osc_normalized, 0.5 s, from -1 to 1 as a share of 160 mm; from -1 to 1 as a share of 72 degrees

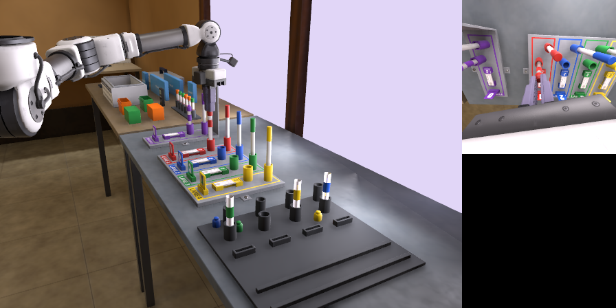R 817 204 956, 0 0 -100, 3 -100 0, 8. Base. Camera 147 -703 1239, 60 72 -36, 77 -64 -1

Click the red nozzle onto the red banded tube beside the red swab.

[0.002, -0.001, -0.163, 0.000, 0.000, 0.000, 1.00, 0.000, 0.000, 0.000]
